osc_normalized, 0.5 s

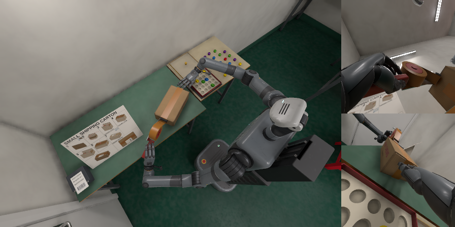R 666 -137 831, 3 29 -96, 10 95 29, 28, tips 58 103 74, 33 143 97, 6 152 102, -22 144 97. L 490 426 902, 76 -65 10, 19 7 -98, 15, tips 21 -30 124, 25 -64 124, 6 -59 122, -13 -53 116. Base. Camera 217 471 1968, 30 -26 -92, -70 -72 -2

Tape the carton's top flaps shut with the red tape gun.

[-0.012, 0.026, 0.000, 0.000, 0.000, 0.000, 0.42, 0.000, 0.000, 0.000, 0.001, 0.007, -0.009, 0.000, 0.000, 0.000, 0.000, 0.000, 0.000, 0.018, -0.050, -0.004, 0.000, 0.000, 0.000, 0.98, 0.000, 0.000, 0.000, 0.000, 0.000, 0.000, 0.000, 0.000, 0.000, 0.000, 0.000, 0.000, 0.000, 0.000, 0.000]
